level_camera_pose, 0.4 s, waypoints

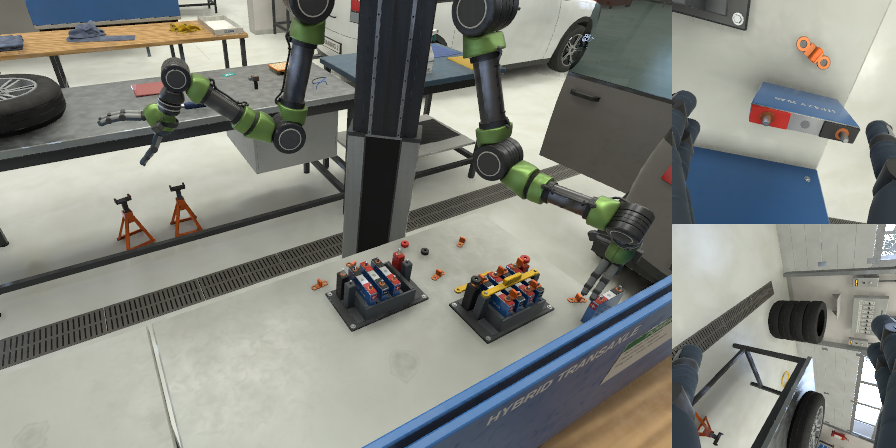R -562 521 1058, -84 47 -28, -45 -88 -15, 126, tips 0 -75 146, 12 74 147, -12 74 147. L 739 777 814, -1 100 0, 80 1 60, 126, tips 0 75 146, 12 -74 147, -12 -74 147. Base. Camera 911, 2 60 80, 100 -3 0
R360630515416547472455412485126t500500500i500500500m500500500 L685694453499600500580501560126t500500500i500500500m500500500 B500500500

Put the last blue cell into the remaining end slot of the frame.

L694696452500600500585500553126t500499500i500501500m500499500
